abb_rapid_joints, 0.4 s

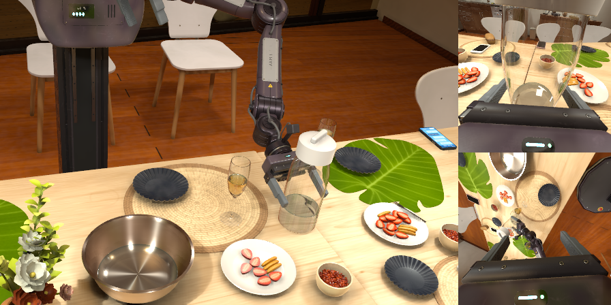R joints 134 22 -92 98 -71 32 66, 452 51 443, 22 38 -90, -88 -32 -35, 107. L joints 75 59 -119 81 20 -27 -81, 695 394 84, 94 8 -34, 9 -100 1, 110. Torso joints 655. Camera 1494 -249 813, -75 39 -54, 39 91 13
T_ROB_R: MoveAbsJ [133.7,22.4,-91.7,98.0,-71.1,32.4,66.4], vmax, fine, tool0;
T_ROB_R: g_MoveTo 107.0;
T_ROB_L: MoveAbsJ [75.4,59.1,-118.6,80.9,20.1,-27.2,-80.7], vmax, fine, tool0;
T_ROB_L: g_MoveTo 110.0;
Set_torso [655.4];

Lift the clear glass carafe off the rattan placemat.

T_ROB_R: MoveAbsJ [133.6,22.4,-91.7,98.0,-71.1,32.4,66.3], vmax, fine, tool0;
T_ROB_L: MoveAbsJ [75.3,58.9,-118.7,80.7,20.6,-27.4,-81.1], vmax, fine, tool0;
T_ROB_L: g_MoveTo 80.0;
